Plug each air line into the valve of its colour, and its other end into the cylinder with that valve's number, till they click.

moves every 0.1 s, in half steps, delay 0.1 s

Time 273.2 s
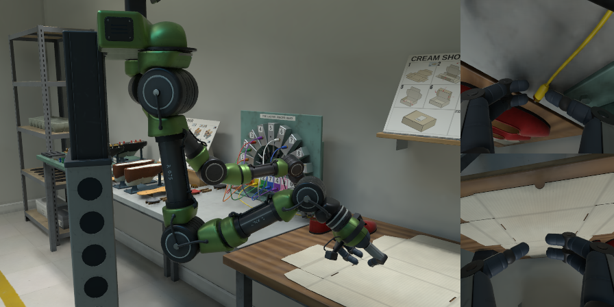C509 R586606492546581536438500579023t500480630i512520630m488520630e474596509 L586635668523594476536515592022t500520629i512480631m488480631e485578636

L499502508500500500500t500502501
L499504506
L498506504
L497506502t500503501
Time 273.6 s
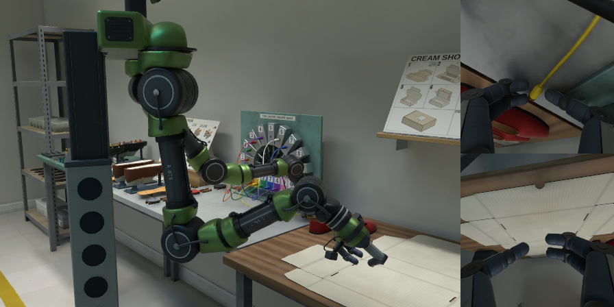C509 R586606492546581536438500579023t500480630i512520630m488520630e474596509 L586636669523594476536515592022t500519630i512480631m488480631e486577636

hold
hold
L497506502t500497501i500505500m500505500
Lt500496501
Lt500496501i500505500m500505500
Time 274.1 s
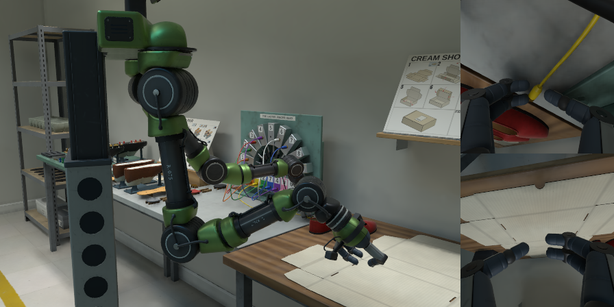C509 R586606492546581536438500579023t500480630i512520630m488520630e474596509 L586636669523594476536515592018t500517629i512482631m488482631e486577636

L496504498t500496501i500506500m500500499
L496504498t500501501i500505500m500499500
Li500506500
Li500506499
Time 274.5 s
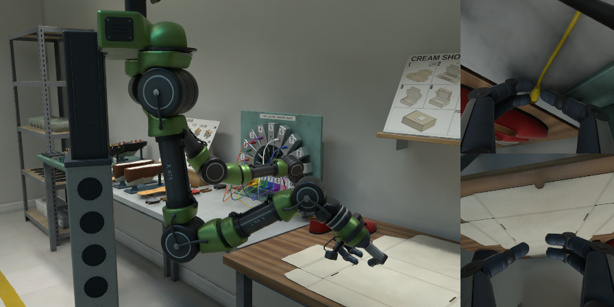C509 R586606492546581536438500579023t500480630i512520630m488520630e474596509 L586636669523594476536515592011t500514629i512488631m488484630e486577637

Lt500490494i500507495m500508496
L497502500t500480485i500514490m500516491
L498500501t500474477i500519486m500521487
L499492498t500478482i500520486
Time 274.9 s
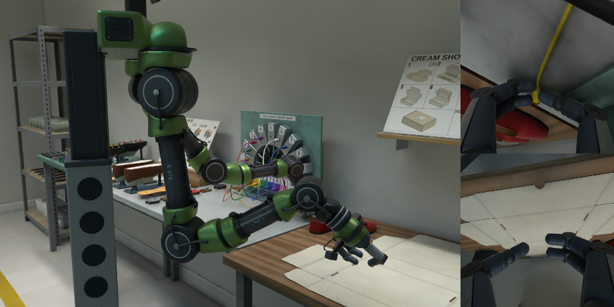C509 R586606492546581536438500579023t500480630i512520630m488520630e474596509 L586636669523594476536515592003t500509625i512490630m488486629e486577636

L500482497m500520488
L507472490t500481485m500519488
L516462484t500483488i500517488m500517490
L522460472t500485491i500515491m500515492
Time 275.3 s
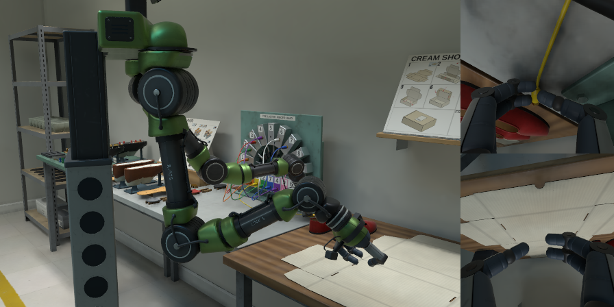C509 R586606492546581536438500579023t500480630i512520630m488520630e474596509 L586634668523594476536515592003t500508625i512491630m488486630e486577636

L524460465
L519472472t500485490i500515490
L510482483
hold
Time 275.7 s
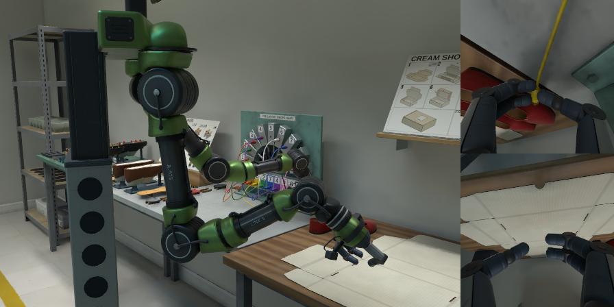C509 R586606492546581536438500579023t500480630i512520630m488520630e474596509 L590628664523594476536515592003t500508626i512490631m488486630e488576635

hold
hold
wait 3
L497500502
hold
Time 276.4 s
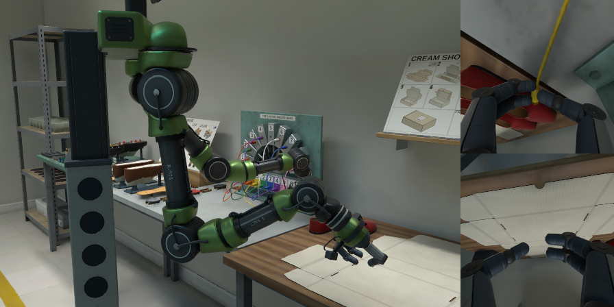C509 R586606492546581536438500579023t500480630i512520630m488520630e474596509 L590628663523594476536515592003t500508626i512490631m488486630e489575635

hold
hold
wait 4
L498498501
hold
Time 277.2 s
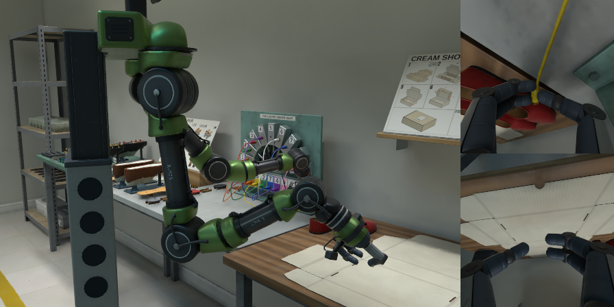C509 R586606492546581536438500579023t500480630i512520630m488520630e474596509 L590628664523594476536515592003t500508626i512490631m488486630e489575635

hold
hold
hold
hold
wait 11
